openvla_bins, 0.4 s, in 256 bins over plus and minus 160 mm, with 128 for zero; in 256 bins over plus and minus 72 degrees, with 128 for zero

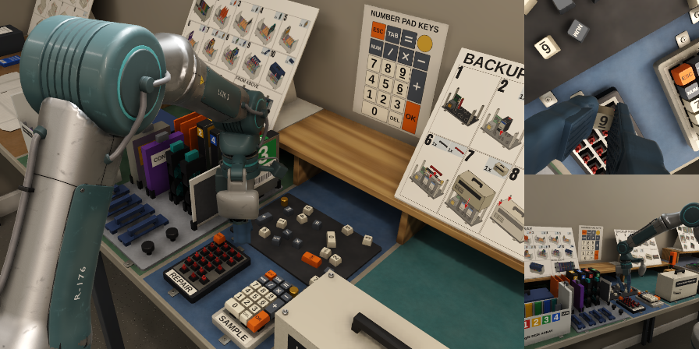R -37 117 950, 0 90 43, -2 43 -90, 14. Base. Camera 699, 0 -82 -57

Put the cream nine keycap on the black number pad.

98 141 116 127 76 91 24 128 128 128
